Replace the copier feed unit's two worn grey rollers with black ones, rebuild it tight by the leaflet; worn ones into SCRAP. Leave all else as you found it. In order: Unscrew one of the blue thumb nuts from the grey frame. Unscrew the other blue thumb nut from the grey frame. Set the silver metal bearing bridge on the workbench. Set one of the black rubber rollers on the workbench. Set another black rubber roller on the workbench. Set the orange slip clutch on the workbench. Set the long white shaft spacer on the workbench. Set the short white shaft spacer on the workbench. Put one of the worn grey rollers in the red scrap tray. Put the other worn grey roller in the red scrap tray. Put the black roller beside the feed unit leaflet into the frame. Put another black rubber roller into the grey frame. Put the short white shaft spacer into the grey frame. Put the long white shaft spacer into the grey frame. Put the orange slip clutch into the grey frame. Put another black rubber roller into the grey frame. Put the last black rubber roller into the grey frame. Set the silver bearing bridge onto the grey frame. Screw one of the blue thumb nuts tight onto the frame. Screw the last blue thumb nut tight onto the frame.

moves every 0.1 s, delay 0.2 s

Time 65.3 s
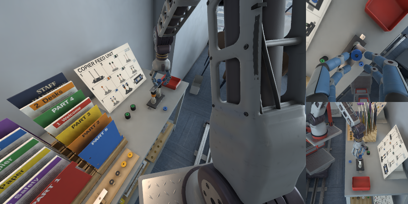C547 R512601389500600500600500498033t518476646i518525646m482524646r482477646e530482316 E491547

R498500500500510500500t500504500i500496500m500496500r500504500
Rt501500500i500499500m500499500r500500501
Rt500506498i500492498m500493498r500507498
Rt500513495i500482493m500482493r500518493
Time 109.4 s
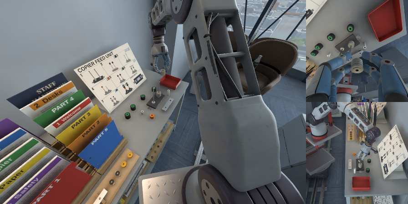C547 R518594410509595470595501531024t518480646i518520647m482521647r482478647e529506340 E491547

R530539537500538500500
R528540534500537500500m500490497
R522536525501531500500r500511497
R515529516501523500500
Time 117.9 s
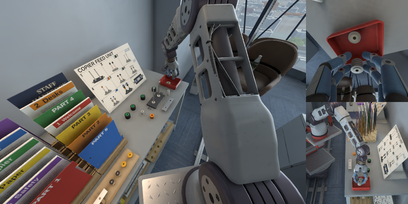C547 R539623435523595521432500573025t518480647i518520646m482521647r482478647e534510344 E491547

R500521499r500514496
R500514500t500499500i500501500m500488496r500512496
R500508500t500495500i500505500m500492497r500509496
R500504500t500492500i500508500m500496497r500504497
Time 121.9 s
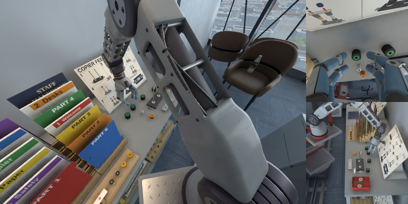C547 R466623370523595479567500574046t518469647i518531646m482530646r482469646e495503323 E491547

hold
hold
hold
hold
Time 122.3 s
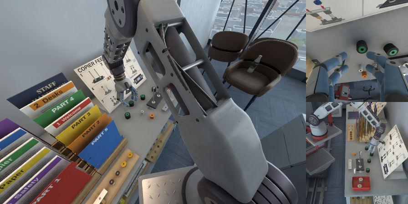C547 R466623370523595479567500574046t518469647i518531646m482530646r482469646e495503323 E491547

hold
R502486503500515500500
R504471506500532500500
R505459512500544501500
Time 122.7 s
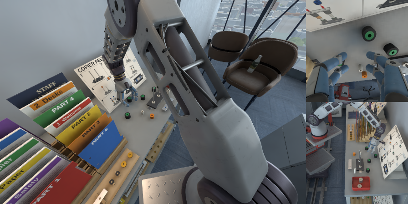C547 R467619371520595476578499563046t518469647i518531646m482530646r482469646e496503324 E491547

R503460517499549501500
R500477525499550501500
R496501530499549500500
R497523528499551500500
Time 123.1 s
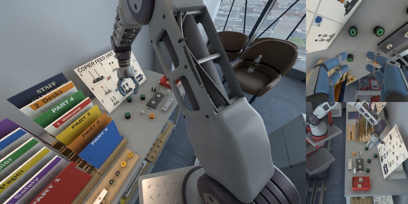C547 R467607379499595469600500497046t518469647i518531646m482530646r482469646e506498325 E491547

R498535522500551500500
R501537513500544501500
R502530505500534501500
R502517500500520500500
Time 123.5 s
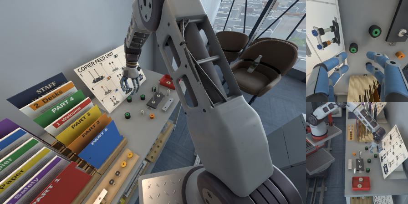C547 R465619387481595475580500440046t518469647i518531646m482530646r482469646e509504332 E491547

hold
hold
R500500500
R500501500501500500500
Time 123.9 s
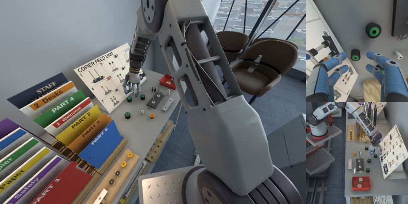C547 R466623387477595479568500426046t518469647i518531646m482530646r482469646e510504333 E491547

R499506501500504500500
R499512502500508500500
R500520502500507500500
R500523501t500502500i500499500m500498500r500501500
R500520500t500506500i500495500m500495500r500505500
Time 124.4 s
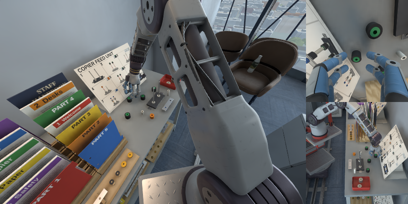C547 R465627388476595481562500422046t518469647i518531646m482530646r482469646e510506334 E491547

R500513500t500509500i500492500m500492500r500508500
R500506500t500505500i500490500m500495500r500506500
Rt500505500i500495500m500495500r500504500
Rt500504500i500496500m500496500r500504500
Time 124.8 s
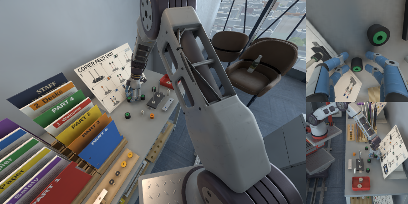C547 R465634388476595481561500421034t518476647i518526646m482525646r482474646e509509336 E491547

Rt500509497i500491497m500489497r500511497
Rt500516494i500478491m500477491r500524491
Rt500520491i500472487m500470486r500531486
Rt500494503i500506503m500499501r500502501
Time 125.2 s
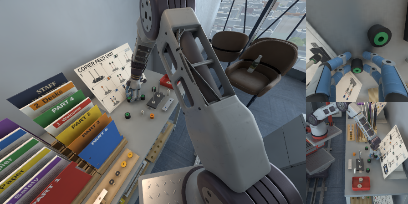C547 R465634388476595481561500421012t518486644i518514644m482521646r482478646e509509336 E491547

R500499500t500488505m500499501
R500495500m500498501
R501489500r500503500
R508477502m500496499r500504499
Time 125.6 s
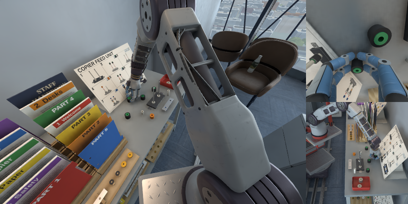C547 R465633388476595481561500421020t518481646i518517646m482523647r482477648e509509336 E491547

R517465503m500496499r500505499
R526460504m500495499
R532461505r500506498
R537463507m500494498
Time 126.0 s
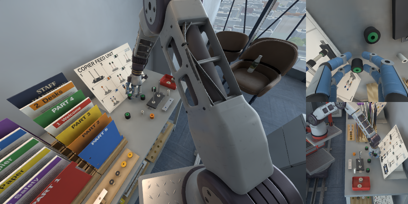C547 R472620389475595481561500421023t518480647i518519647m482522647r482478648e514501332 E491547

R538464507r500506498
R539466507m500493498r500506498
R540467507m500493498r500507498
R542470507
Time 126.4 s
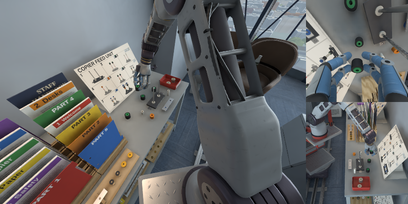C547 R488605392475595481561500421023t518480647i518519647m482522647r482478647e525492328 E491547

R544473507
R544479508m500492498r500508498
R542487508m500492497r500508497
R531500505m500491497
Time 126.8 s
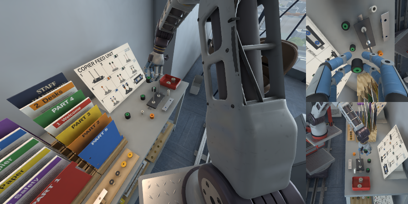C547 R506593395475595481561500421023t518480647i518519647m482522647r482478647e534488325 E491547

R518511503r500509497
R507511501
Rm500491497
Rm500490497r500510497
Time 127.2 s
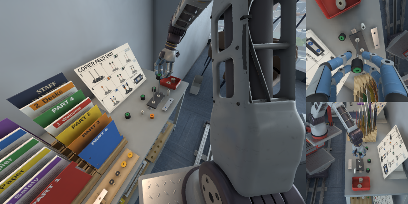C547 R516595396475595481561500421023t518480647i518519647m482522647r482478647e539489326 E491547

hold
R499501500
R499505500m500490497r500511497
R499511500m500489497
R500519500
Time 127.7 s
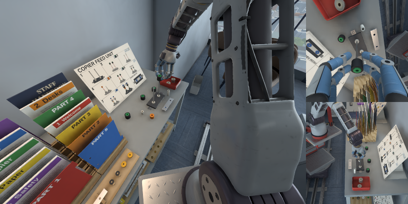C547 R515596397475595481561500421023t518480647i518519647m482522647r482478647e538489327 E491547

R500526501r500512497
R500531501
R500534500m500488497
R500535500m500488496r500512496
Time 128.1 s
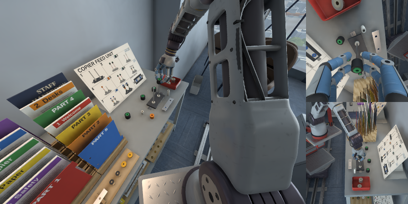C547 R515605397475595481561500421023t518480647i518519647m482522647r482478647e538493331 E491547

R500535500m500487496r500513496
R500534500
R500531500
R500524500
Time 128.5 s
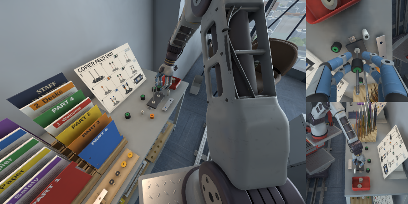C547 R515620397475595481561500421023t518480647i518519647m482522647r482479647e537500337 E491547

R500515500t500498500i500502500m500488496r500512496
R500508500t500495500i500506500m500492496r500508496
Rt500491500i500509500m500496497r500503497
R500501500t500491500i500510500m500500497r500499497
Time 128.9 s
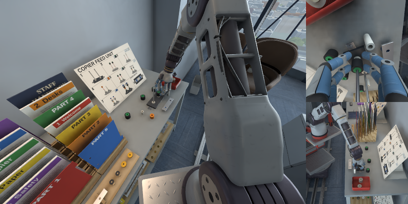C547 R515629397475595481561500421025t518479647i518520647m482522647r482479647e537504340 E491547

R500501500m500501498r500498498
Rm500503499r500497499
Rm500504500r500496500
Rm500505501r500494502
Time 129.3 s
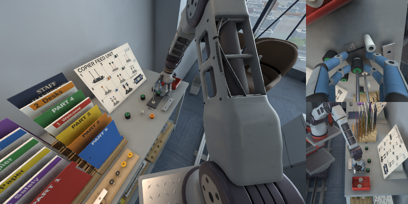C547 R515629397475595481561500421045t518470647i518530647m482523644r482477644e537504340 E491547

Rm500506502r500494502
R500497500
R500485500
R500470500500499500500
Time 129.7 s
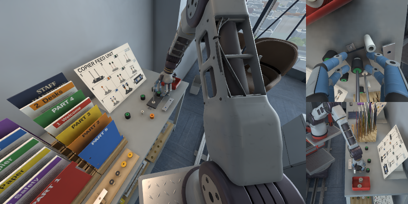C547 R515629397475595481561500421046t518469647i518531647m482529646r482471646e537504340 E491547

R498459500500493500500
R495454499500487500500
R490451496500483500500
R486451491500482500500
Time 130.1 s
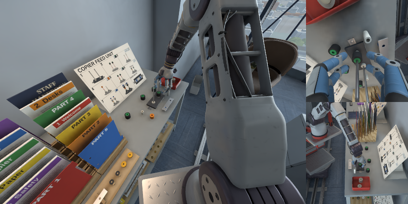C547 R514613396477595479569500427046t518469647i518531647m482531646r482470646e537497334 E491547

R477457484500482500500
R469466477499482500500
R462481471499481500500
R459495468500481500500
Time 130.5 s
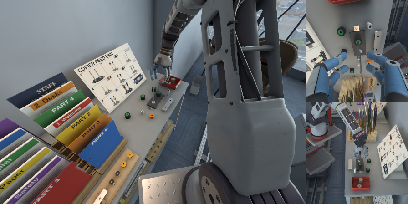C547 R507596391483595475584501445046t518469647i518531647m482531646r482469646e531489325 E491547

R458507467500482500500
R459515467499482500500
R460521468499482500500
R462525470500482500500
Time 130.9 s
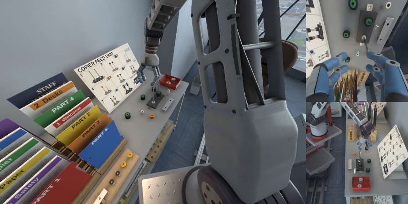C547 R488596376492595470596500473046t518469647i518531647m482531646r482469646e521486319 E491547

R463529471500482500500
R465532472500482500500
R467535473500483500500
R470536476500483501500
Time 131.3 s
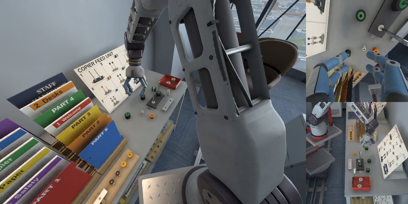C547 R472608363501595469600500500046t518469647i518531647m482531646r482469646e509490318 E491547

R478532483500486501500
R487525490500490500500
R494514495500495500500
hold
